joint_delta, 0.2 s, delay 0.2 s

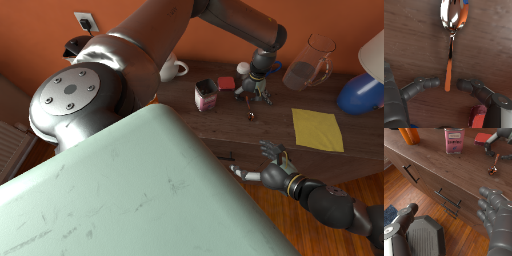R joints 41 34 -63 129 -55 -26 157, 371 113 108, 8 76 -65, 99 -11 0, 106, tips 0 -63 145, 23 61 147, 0 61 147, -23 61 147. L joints 95 38 -123 79 -59 8 94, 613 323 0, 2 -1 -100, -78 63 -3, 25, tips 0 22 128, 23 -99 132, 0 -20 130, -23 -99 132. Torso joints 721. Camera 116 75 635, 29 39 -87, 80 -60 0

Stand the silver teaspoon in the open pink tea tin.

R502499500498499501501501t500500500i500500500m500500500r500500500 L493497499493505501498491t500496501i500497497m500505500r500497497
